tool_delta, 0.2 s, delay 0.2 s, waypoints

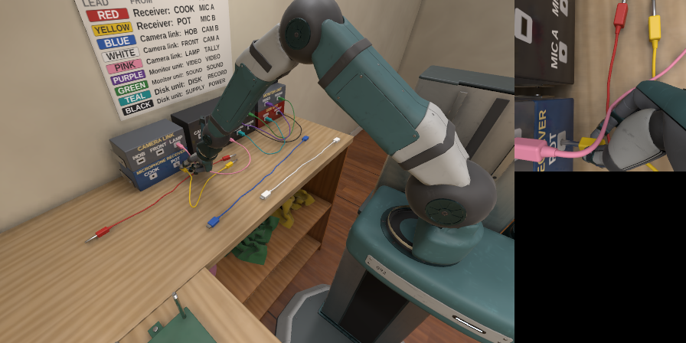R -248 499 659, -90 41 14, 44 83 35, 1, tips 15 37 125, 15 61 126, 7 45 62. Base. Camera 540, 0 62 79, 100 0 0

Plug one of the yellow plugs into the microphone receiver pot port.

R500501502511521516499t502514495i502485495m500500500 B500500500
